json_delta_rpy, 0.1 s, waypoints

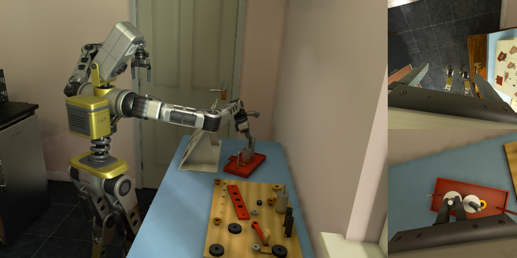R 511 -552 986, 17 -38 -91, -91 -41 0, 13. L 498 179 1226, 0 0 -100, 0 -100 0, 110. Base. Camera -972 -1106 1626, 80 49 -35, 53 -85 3

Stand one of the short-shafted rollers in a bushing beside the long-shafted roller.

{"right": {"position": {"x": 0.5, "y": -0.3, "z": -8.3}, "rotation": {"roll": -0.4, "pitch": -0.1, "yaw": -0.1}, "grip": 0.00}, "left": {"position": {"x": -0.3, "y": 0.4, "z": 0.1}}, "base": {"forward": -0.4, "left": -0.1, "turn_left": 0.0}}
